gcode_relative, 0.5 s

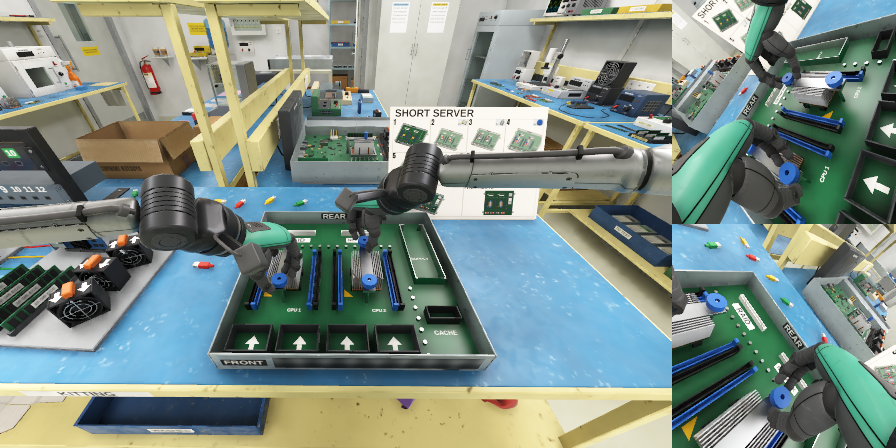R 554 -57 82, 0 -1 -100, 91 42 -1, 29, tips 15 24 124, 24 68 125, 6 68 125, -10 42 58, -22 41 53. L 451 101 84, 0 -1 -100, -81 58 -1, 30, tips 17 -24 124, 24 -69 125, 6 -68 125, -10 -41 57, -22 -41 51. Base. Camera 159 0 432, 79 0 -61, 0 -100 0

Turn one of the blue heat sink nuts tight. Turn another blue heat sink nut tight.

T1 G91 G1 X-2.6 Y1.9 Z1.3 A0.0 B0.0 C43.3 S30.2
T1 M100 (index) 0.0 1.1 0.0
T1 M100 (middle) 0.2 1.4 0.0
T1 M100 (ring) 0.1 -0.4 5.2
T1 M100 (little) 0.5 -0.9 4.5
T2 G91 G1 X-1.9 Y1.4 Z-1.7 A0.3 B0.7 C42.9 S30.4
T2 M100 (thumb) -1.0 -0.2 -0.2
T2 M100 (index) 0.0 -1.2 0.0
T2 M100 (ring) 0.1 0.2 3.2
T2 M100 (little) 0.6 2.2 4.0
